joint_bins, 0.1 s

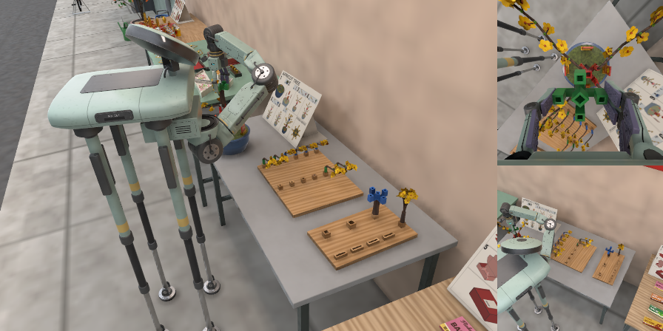R joints -26 119 -68 93 -58 107 -21, 298 444 363, 0 0 -100, 49 87 0, 79. Torso joints 601. Base. Camera 372 -1325 1070, 1 83 -56, 99 -7 -8

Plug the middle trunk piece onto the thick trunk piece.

126 126 125 125 126 127 125 148 128 128 128 128
